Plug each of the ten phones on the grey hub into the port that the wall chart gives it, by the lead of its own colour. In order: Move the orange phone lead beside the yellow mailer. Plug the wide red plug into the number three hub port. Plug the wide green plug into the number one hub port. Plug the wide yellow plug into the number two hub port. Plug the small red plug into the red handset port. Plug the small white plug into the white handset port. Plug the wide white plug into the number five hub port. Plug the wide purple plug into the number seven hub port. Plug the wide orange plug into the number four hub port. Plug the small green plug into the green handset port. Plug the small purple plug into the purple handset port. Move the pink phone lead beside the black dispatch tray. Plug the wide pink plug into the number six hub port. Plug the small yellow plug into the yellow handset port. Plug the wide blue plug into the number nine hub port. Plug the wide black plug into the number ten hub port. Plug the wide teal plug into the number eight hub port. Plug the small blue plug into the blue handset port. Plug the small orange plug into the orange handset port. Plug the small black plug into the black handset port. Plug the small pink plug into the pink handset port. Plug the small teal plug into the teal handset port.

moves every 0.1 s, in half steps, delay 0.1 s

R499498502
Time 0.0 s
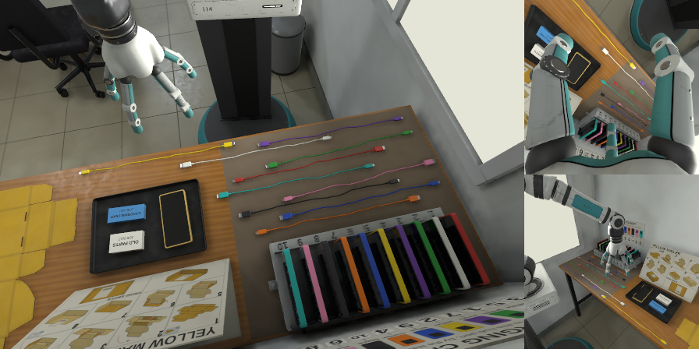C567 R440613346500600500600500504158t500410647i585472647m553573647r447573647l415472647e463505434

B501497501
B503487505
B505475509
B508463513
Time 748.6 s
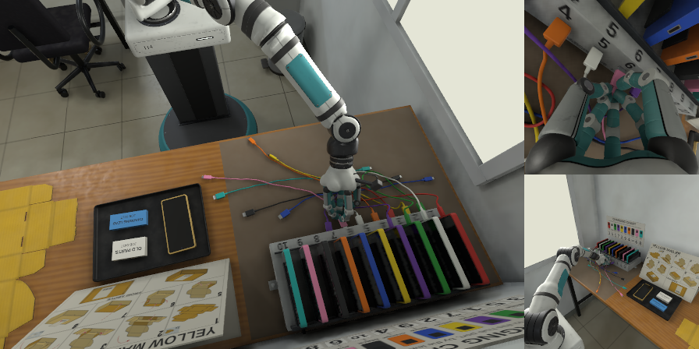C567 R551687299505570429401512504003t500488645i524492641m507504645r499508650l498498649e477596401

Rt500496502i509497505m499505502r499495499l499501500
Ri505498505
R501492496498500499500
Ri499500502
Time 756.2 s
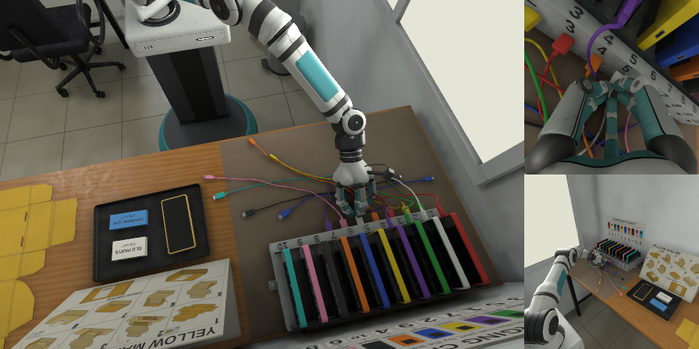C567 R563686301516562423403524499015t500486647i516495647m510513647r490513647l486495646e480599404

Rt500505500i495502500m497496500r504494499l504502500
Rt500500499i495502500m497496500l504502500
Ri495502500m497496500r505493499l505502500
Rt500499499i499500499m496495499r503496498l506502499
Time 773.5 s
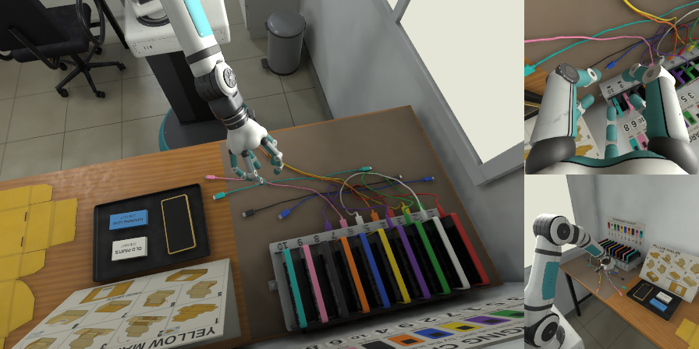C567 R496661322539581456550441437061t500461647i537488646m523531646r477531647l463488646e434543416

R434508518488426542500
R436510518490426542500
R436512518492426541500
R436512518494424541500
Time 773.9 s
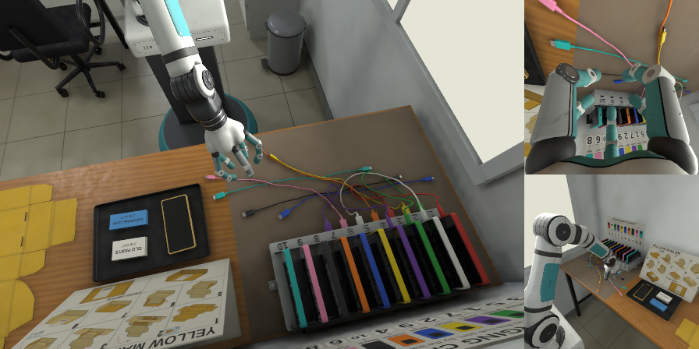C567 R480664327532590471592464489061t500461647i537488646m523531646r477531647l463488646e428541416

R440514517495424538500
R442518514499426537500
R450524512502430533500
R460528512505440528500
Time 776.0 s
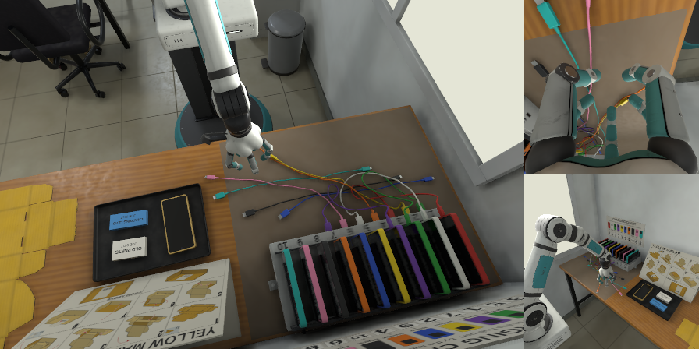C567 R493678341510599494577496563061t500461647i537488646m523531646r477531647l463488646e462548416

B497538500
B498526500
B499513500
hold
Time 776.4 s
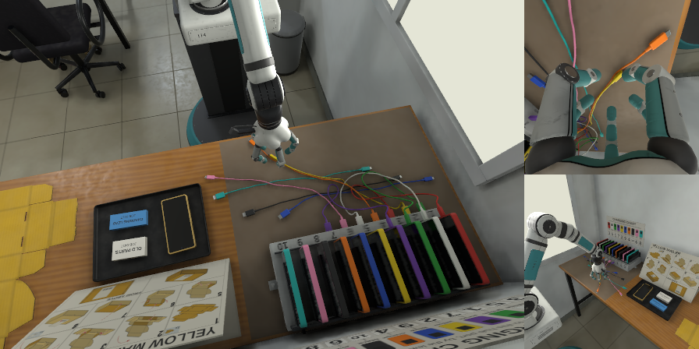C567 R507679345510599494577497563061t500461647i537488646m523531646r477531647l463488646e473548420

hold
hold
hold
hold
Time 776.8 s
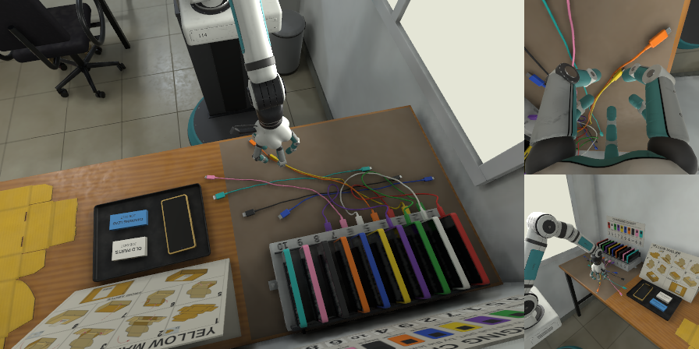C567 R506678345510599494577496563061t500461647i537488646m523531646r477531647l463488646e473548420

hold
hold
R496504509494500491500
R497510519489500482500
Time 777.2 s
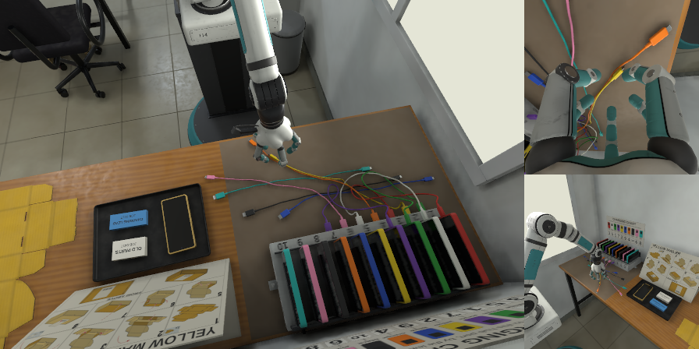C567 R507679345511599493577496563061t500461647i537488646m522531646r477531647l463488646e473547420

R496512524486500479500
R495512522486500479500
R495512520486500479500
R494512518487500481500
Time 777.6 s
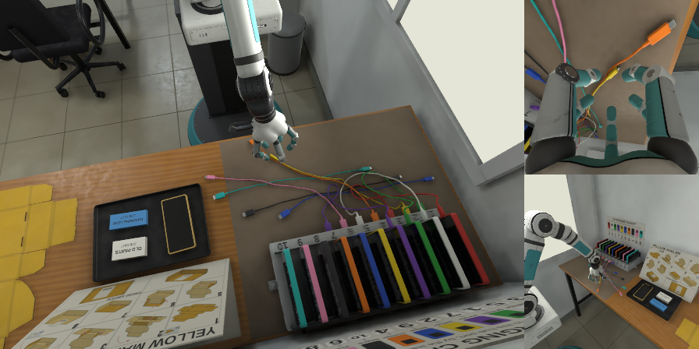C567 R507681349524596485577491564061t500461647i537488646m523531646r477531647l463488646e470545423

R493512512491502488500
R495514505
R499514502
R500512502
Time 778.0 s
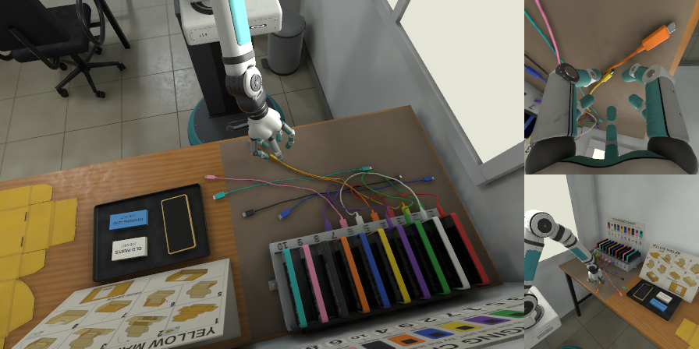C567 R506685351532592478576488564061t500461647i537488646m523531646r477531647l463488646e469545422

R499506502
hold
hold
R489498490
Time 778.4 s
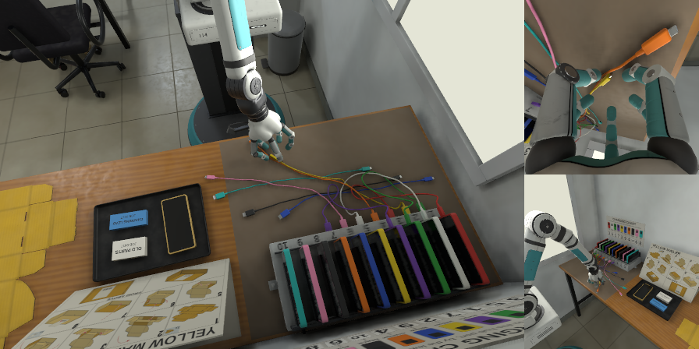C567 R506686351532592478576488564061t500461647i537488646m523531646r477531647l463488646e469545421

R482498478
R479498474
R478498477
R478498477
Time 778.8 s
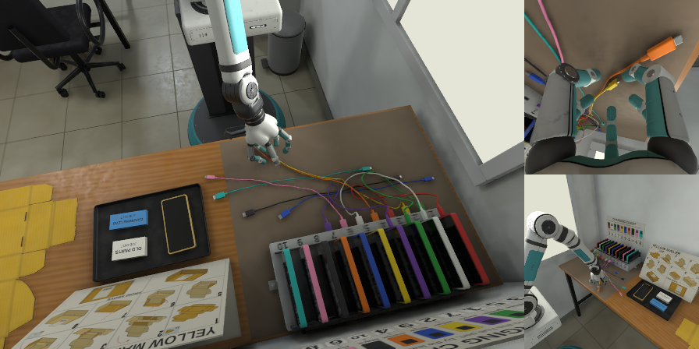C567 R503686347533592479576488564061t500461647i537488646m523531646r477531647l463488646e467547419

R477498475
R479498474
R480498476
R478498477
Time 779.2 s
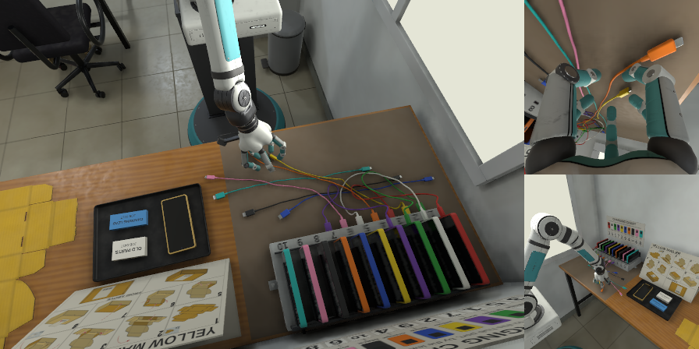C567 R499686341533592479576488564061t500461647i537488646m523531646r477531647l463488646e465549416

R478498477
R478498477
R480496476
R486486487
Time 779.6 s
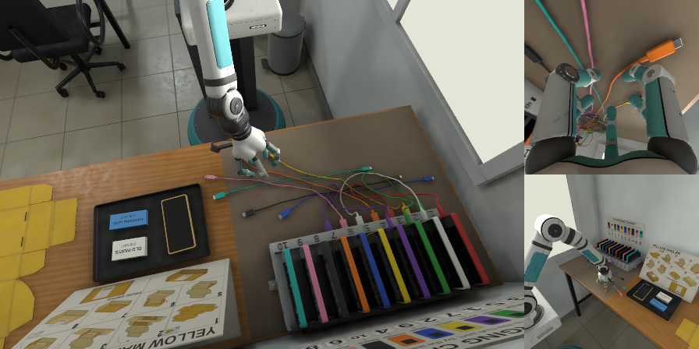C567 R494686335533592479576488564061t500461647i537488646m523531646r477531647l463488646e463550413

R498476499
R516476517506502507500
R532484529512506516500
R541488533515508521500
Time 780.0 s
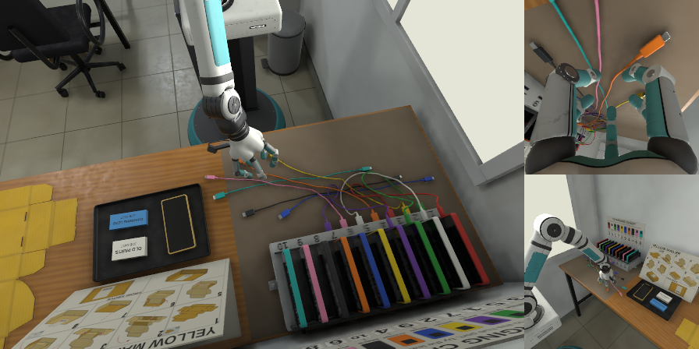C567 R495683335531593480577488563061t500461647i537488646m523531646r477531647l463488646e464549415

R541490533515508521500
R539488532513508519500
R534488531513506518500
R519492520509504512500
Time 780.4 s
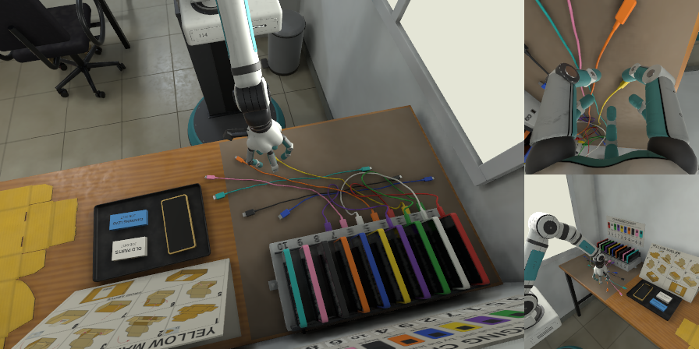C567 R504681343513599490582495557061t500461647i537488646m523531646r477531647l463488646e473548419

hold
R499498502
hold
hold
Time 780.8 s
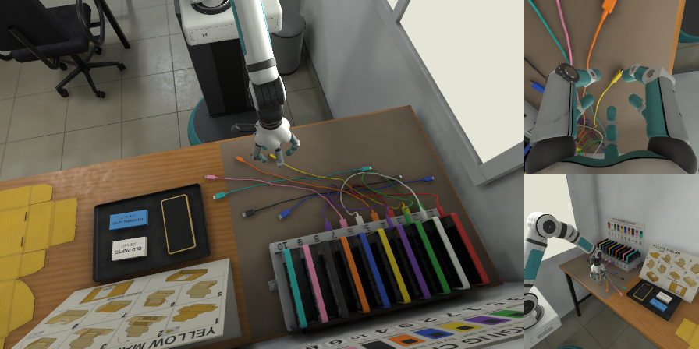C567 R506680345509599493583496556061t500461647i537488646m523531646r477531647l463488646e474548419

hold
hold
R506514484500498500500
R513528470498494500500
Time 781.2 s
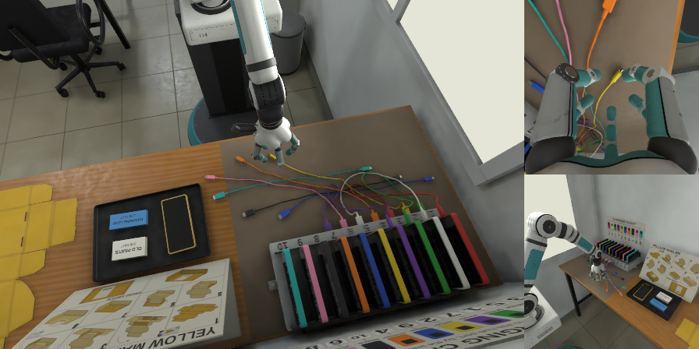C567 R506680345510599493583496556061t500461647i537488646m523531646r477531647l463488646e474548419

R513528470500494500500
R509520477500496498500
R503520489
R500522500
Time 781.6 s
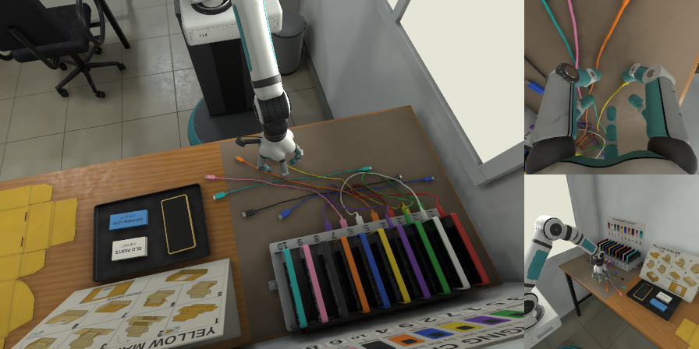C567 R509686339510599493581496559061t500461647i537488646m523531646r477531647l463488646e476554412

R501514506
R504502509
R505494511
R505490511
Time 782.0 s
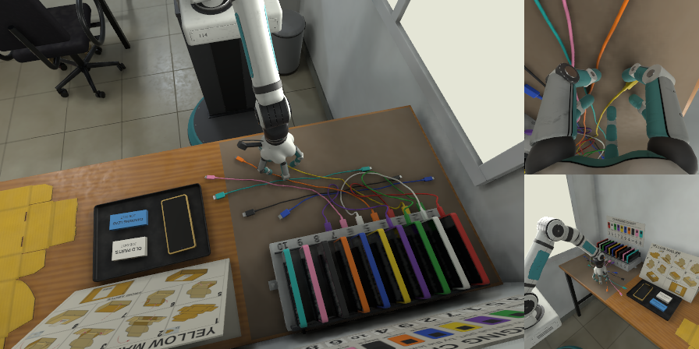C567 R510689340510599493581496559061t500461647i537488646m523531646r477531647l463488646e477555412

R505490511
R505492511
R507494513
R507496513
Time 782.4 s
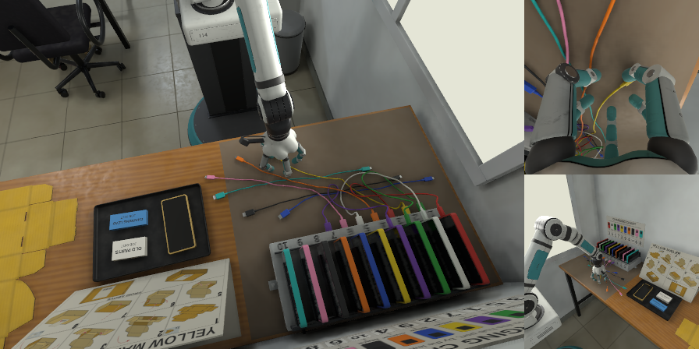C567 R512688342510599493581496559061t500461647i537488646m523531646r477531647l463488646e478553414

R507498513
R505500513
R502500510
R497498505
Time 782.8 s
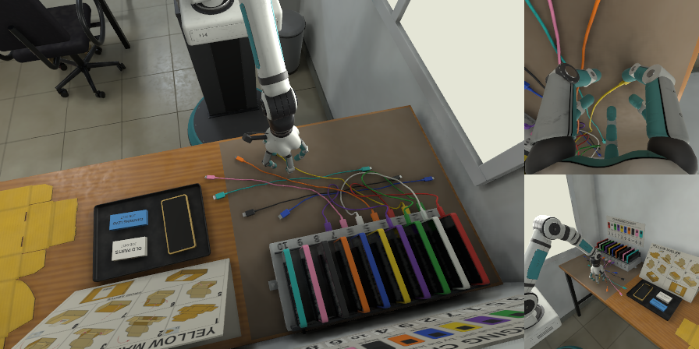C567 R513688344510599493581496559061t500461647i537488646m523531646r477531647l463488646e478553415

R485484506
R472470511
R465464515
R466466513
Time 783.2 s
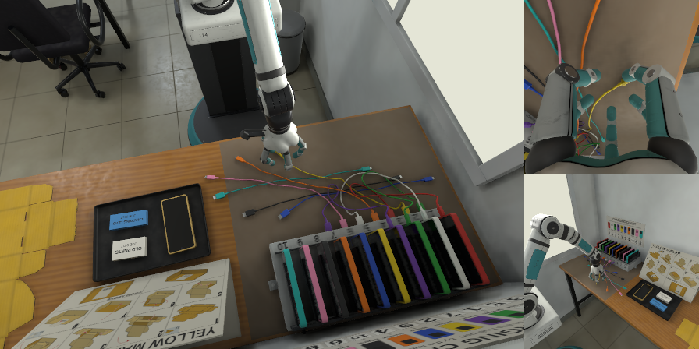C567 R510684346510599493581496559061t500461647i537488646m523531646r477531647l463488646e475549418

R479478507
hold
R497500503
hold
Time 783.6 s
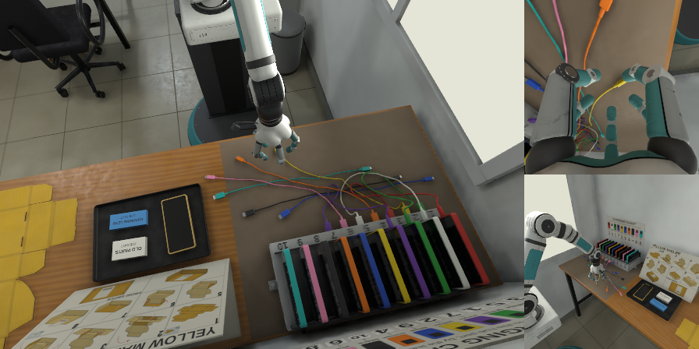C567 R506680347510599493581496559061t500461647i537488646m523531646r477531647l463488646e473547420

hold
hold
R510502498500508500500
R524508496500518500500
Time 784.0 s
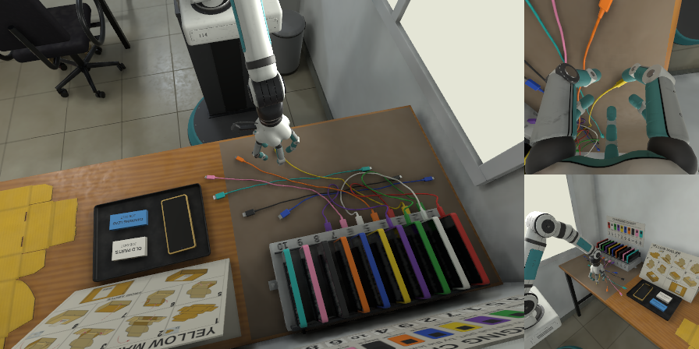C567 R506680347510599493581496558061t500461647i537488646m523531646r477531647l463488646e473547420

R528512495500522500500
R523510494500520500500
R518508498500516500500
R514506499500514500500
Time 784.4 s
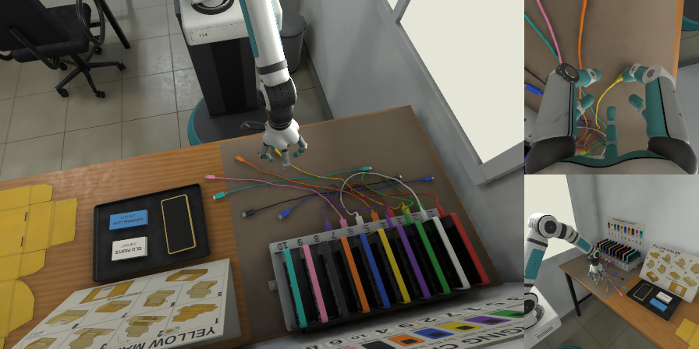C567 R512683346509599492589496545061t500461647i537488646m523531646r477531647l463488646e477549418

R506508499
R500514500
R498514500
R498508500
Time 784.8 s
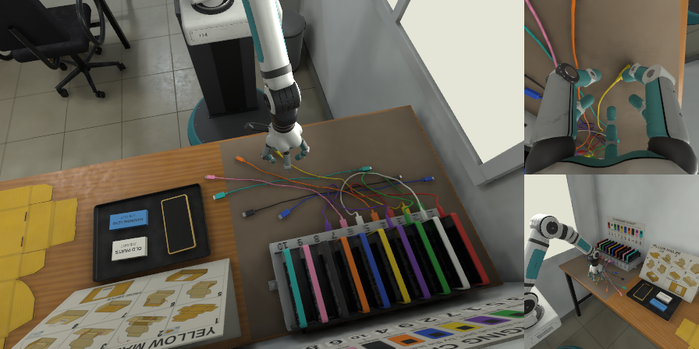C567 R514686346508599492591496541061t500461647i537488646m523531646r477531647l463488646e478551417

R494502499
R491500496
R490500494
R490502494i501498501
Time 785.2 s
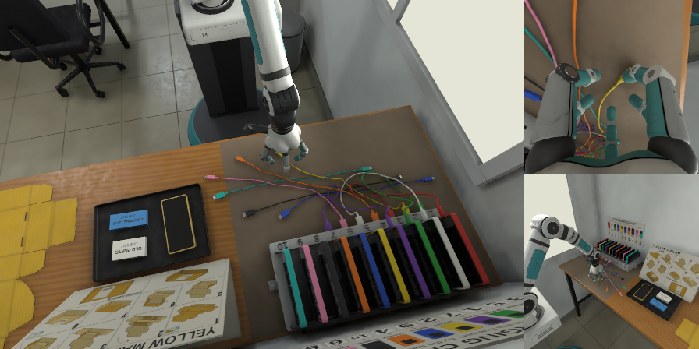C567 R513687345508599492591496541061t500461647i536490646m523531646r477531647l463488646e478552416

R493504496i502497501
R493506498
R496508499i503496502
R496508501
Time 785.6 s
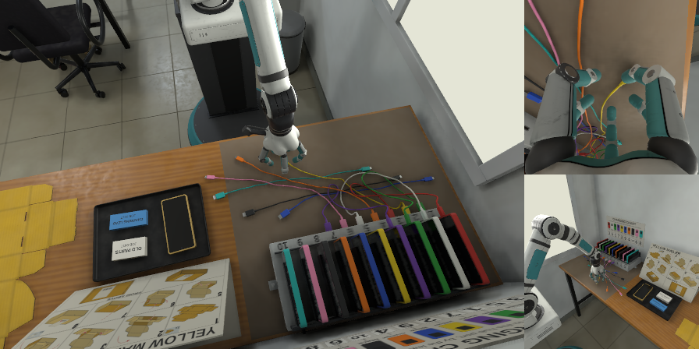C567 R512687344508599492591496541061t500461647i534488645m523531646r477531647l463488646e478552415

Ri505499503
R498500500i501501500
Ri499502499
hold
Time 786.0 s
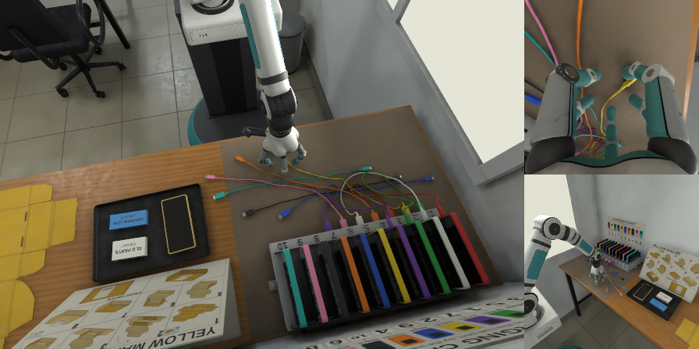C567 R512688344508599491591496541061t500461647i537487647m523531646r477531647l463488646e478553414

hold
hold
hold
hold
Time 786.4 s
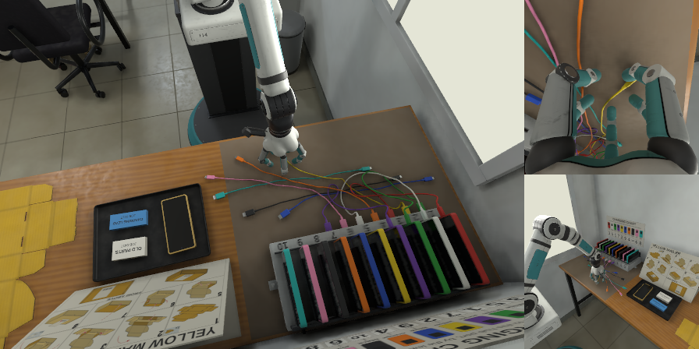C567 R512688344508599491591496541061t500461647i537488646m523531646r477531647l463488646e478553415

hold
hold
hold
hold
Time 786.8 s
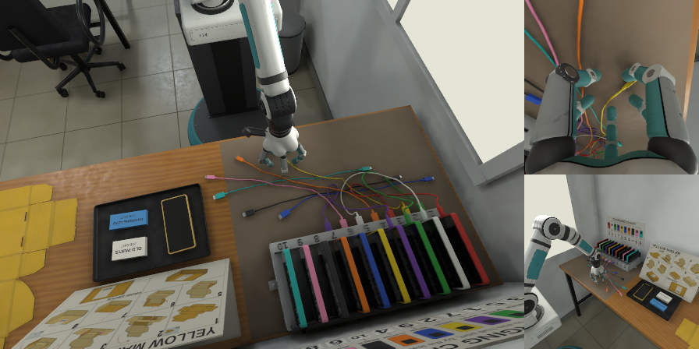C567 R512688344508599491591496541061t500461647i537488646m523531646r477531647l463488646e478553415

hold
hold
hold
hold
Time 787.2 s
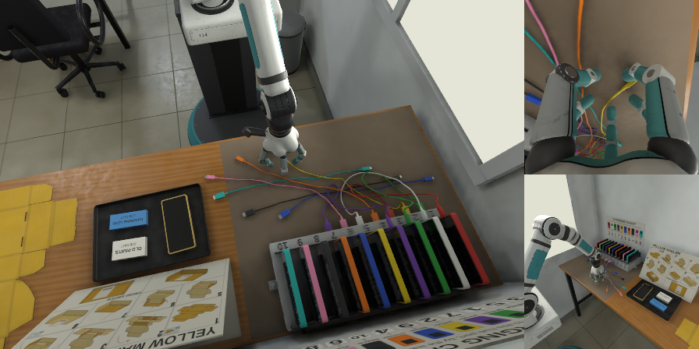C567 R512688344508599491591496541061t500461647i537488646m523531646r477531647l463488646e478553415

hold
hold
hold
hold
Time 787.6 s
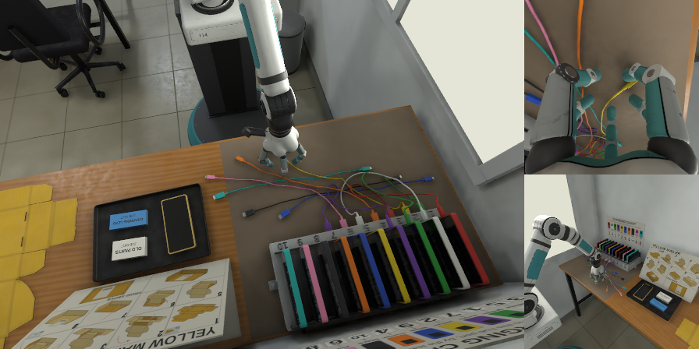C567 R512688344508599491591496541061t500461647i537488646m523531646r477531647l463488646e478553415

hold
hold
hold
hold
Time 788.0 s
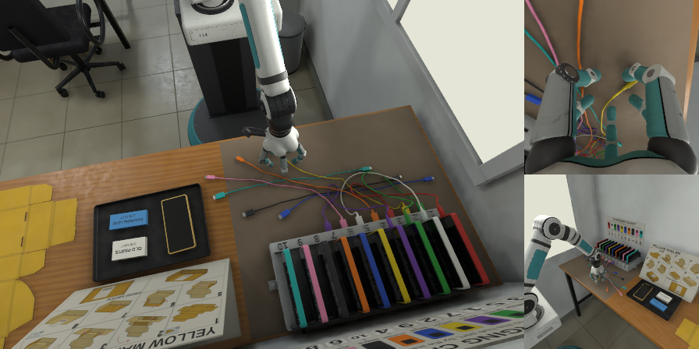C567 R512688344508599491591496541061t500461647i537488646m523531646r477531647l463488646e478553415

hold
hold
hold
R501488498
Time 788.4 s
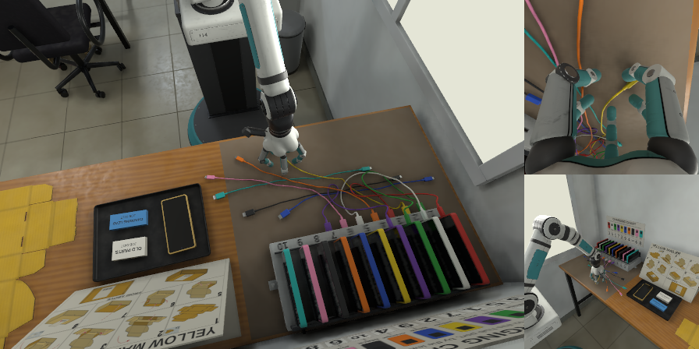C567 R512688344508599491591496541061t500461647i537488646m523531646r477531647l463488646e478553415

R507480494
R508482500
R508492508
R506500509
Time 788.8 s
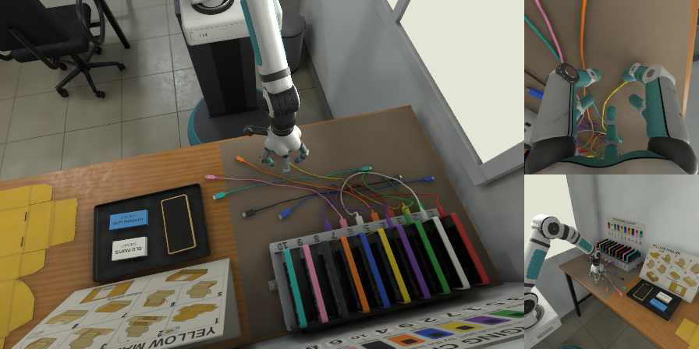C567 R514685343508599491591496541061t500461647i537488646m523531646r477531647l463488646e478552416

R503506505
R499508502
R499504502
R501502504
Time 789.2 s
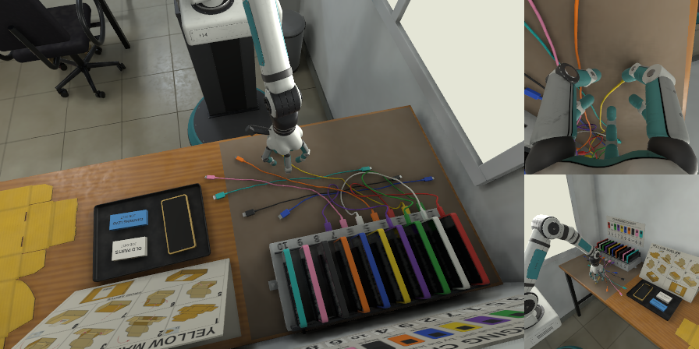C567 R514686344508599491591496541061t500461647i536488646m523531646r477531647l463488646e479552415

R503500505i501500501
R503500505
R503500505
R504500507
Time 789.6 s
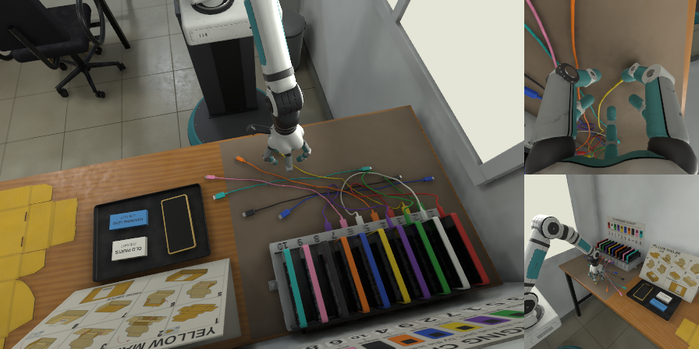C567 R515686345508599492591496541061t500461647i535487646m523531646r477531647l463488646e480552416

R504502507i502501501
R504504507i503501501
R504506507
R503508505i504502502
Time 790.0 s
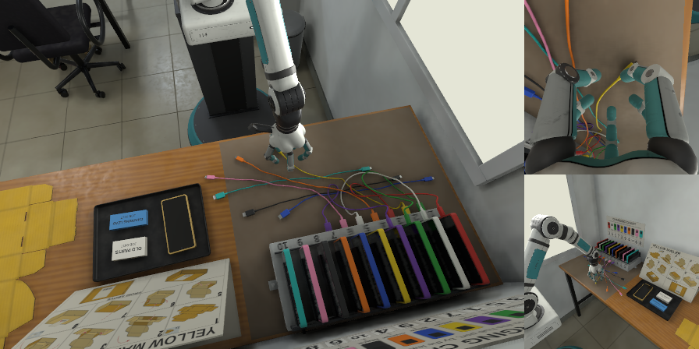C567 R516687346508599491591497541061t500461647i534487646m523531646r477531647l463488646e480552416

R503508505i505502502
R501508504i506502503
Ri507502503
Ri508502503
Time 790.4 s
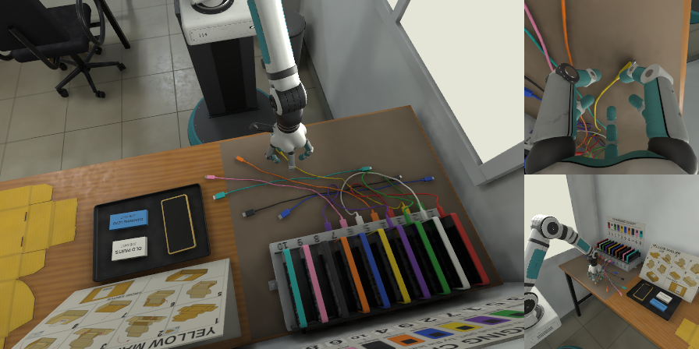C567 R517687346507599492591497542061t500461647i533487645m523531646r477531647l463488646e480552416

Ri509502503
Ri510502503
R501506506i510502503
R502502508i511502504
R504502507
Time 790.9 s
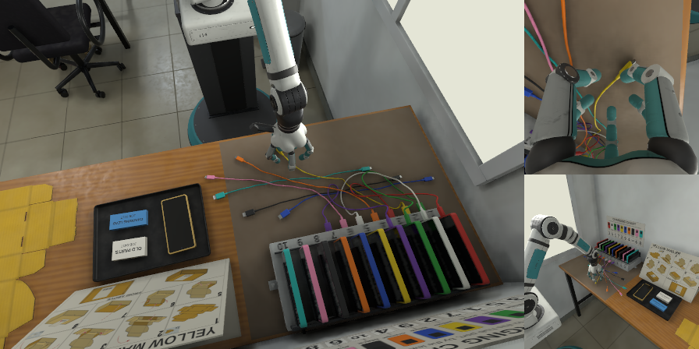C567 R517687346507599492591497542061t500461647i535488646m523531646r477531647l463488646e481552416

R504502507i511502503
R502504510i511502503
R502506508
R503500505i498498499
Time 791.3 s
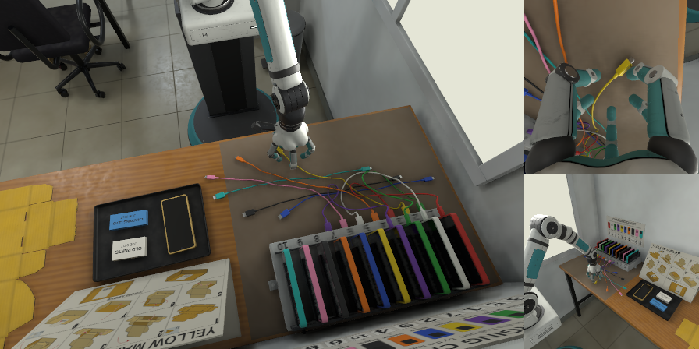C567 R519687348508599492591496541061t500461647i545490649m523531646r477531647l463488646e481552417

R501500506i493498498
R501500506i492498498
R501502506
R501502504
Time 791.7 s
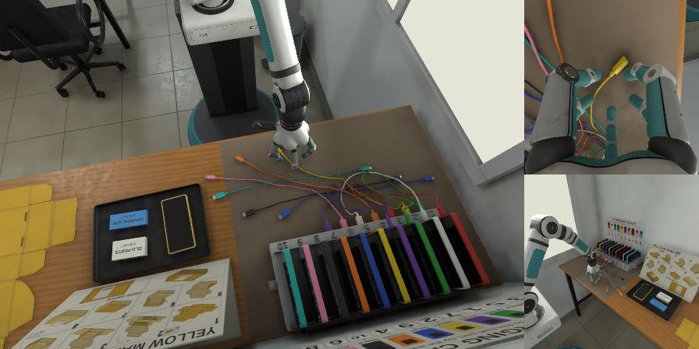C567 R519688349508599491591496541061t500461647i538488647m523531646r477531647l463488646e482552417

hold
hold
hold
R498488500
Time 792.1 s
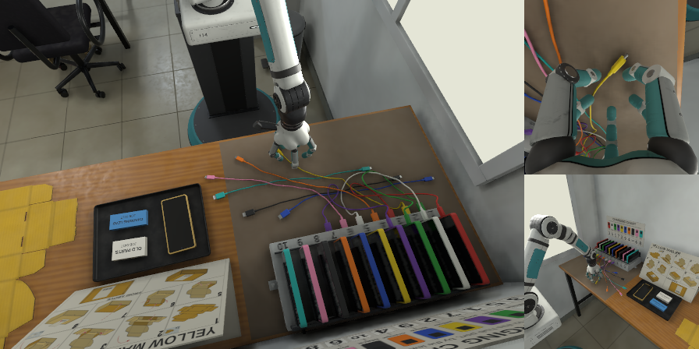C567 R520688349508599491591496541061t500461647i537488647m523531646r477531647l463488646e482552417

R498482499
R498486484495502497500
R501492469492506494500
R501496461490506492500
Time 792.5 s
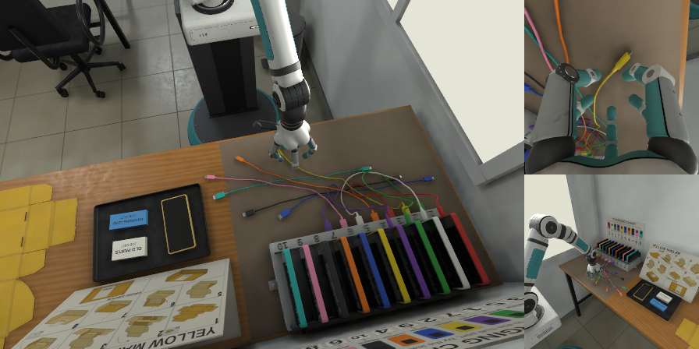C567 R520686345510599488592495540061t500461647i537488647m523531646r477531647l463488646e481552417

R501498461490504492500
R499504478495504495500
R499510494
R498510500
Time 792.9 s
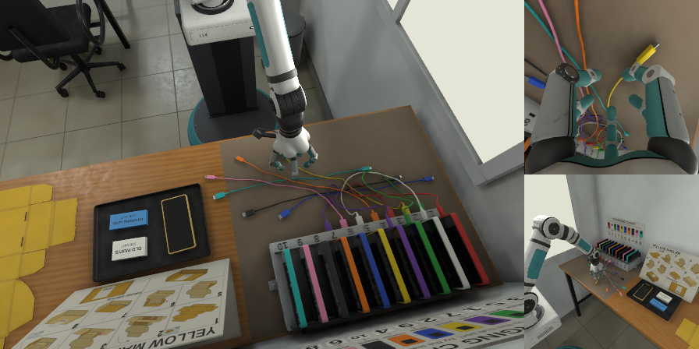C567 R520687339513598484593494537061t500461647i537488647m523531646r477531647l463488646e481554415

R499508502
R501504504
R501502506
R503502505
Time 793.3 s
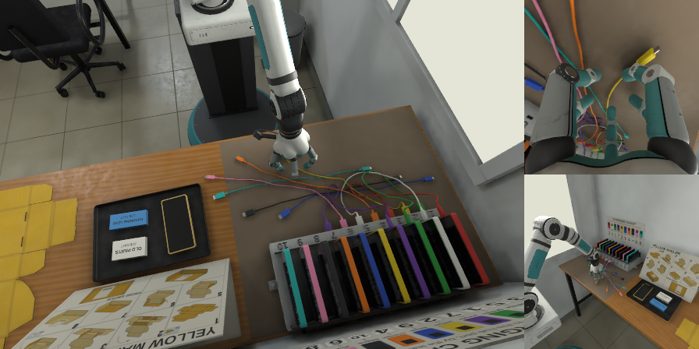C567 R521688340513598484593494537061t500461647i536487647m523531646r477531647l463488646e481554414

R503502505i501501500
R503500505i501502500
R503500505i502503500
hold
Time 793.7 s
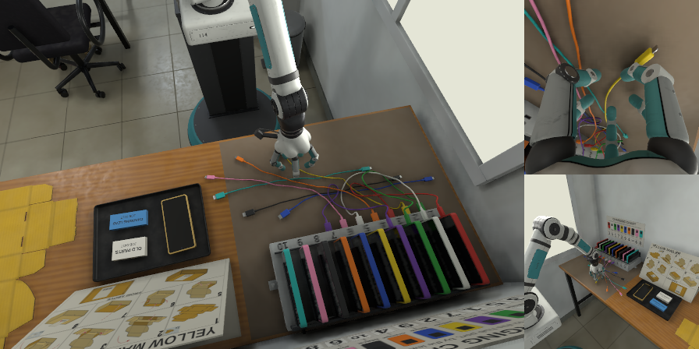C567 R522688340513598484593494537061t500461647i535487646m523531646r477531647l463488646e482554415

hold
Ri503502501
hold
R499500502
R499504502i504501501
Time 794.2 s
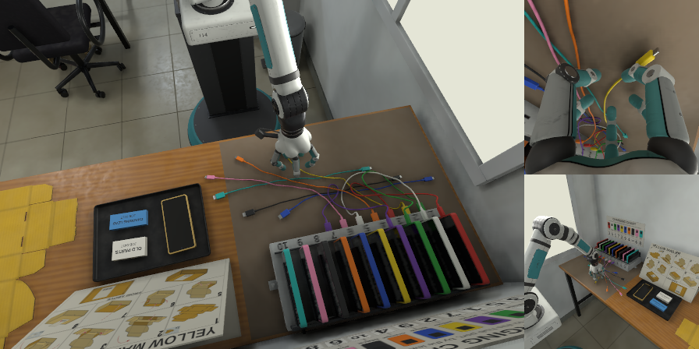C567 R522688340513598484593494537061t500461647i536488646m523531646r477531647l463488646e482554415

R498508500
R499508502
R501506504i505501502
R503506505
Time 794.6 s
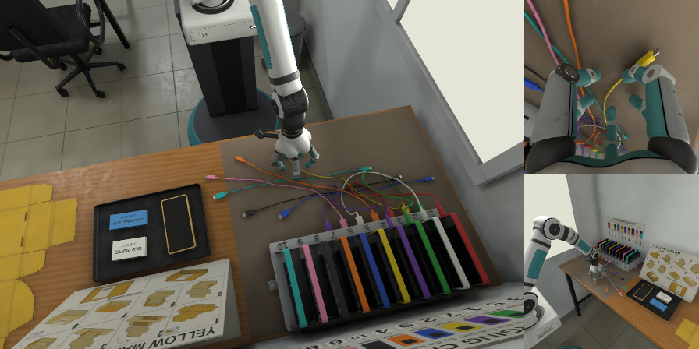C567 R522689341512598484593494537061t500461647i535488645m523531646r477531647l463488646e482554414

R503506505i506501502
R503506505
R503506505i507503503
Ri508504503
